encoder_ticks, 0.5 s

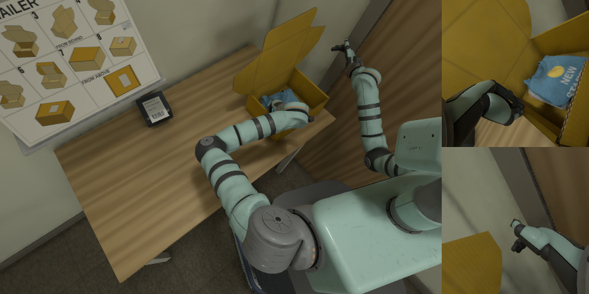R joints 28 14 12 98 22 -52 97, 647 -303 233, 80 54 -28, 56 -83 0, 0, tips 52 74 63, 18 55 98, 4 66 104. L joints 66 26 -67 105 61 -112 118, 479 -9 131, 7 2 -100, -100 4 -7, 0, tips 13 -38 102, 19 -44 105, 3 -40 104. Torso joints 267. Base. Camera 66 353 897, 40 -14 -91, -28 -96 3
2368,2207,2181,3166,2299,1456,3146,0,52,74,63,18,55,98,4,66,104,2797,2344,1287,3248,2740,769,3392,0,13,-38,102,19,-44,105,3,-40,104,267,0,0,2048

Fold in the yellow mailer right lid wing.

2381,2217,2184,3124,2302,1506,3134,0,47,74,62,18,57,100,4,67,105,2796,2344,1285,3244,2735,774,3389,0,13,-43,99,19,-40,104,4,-38,103,267,0,0,2048
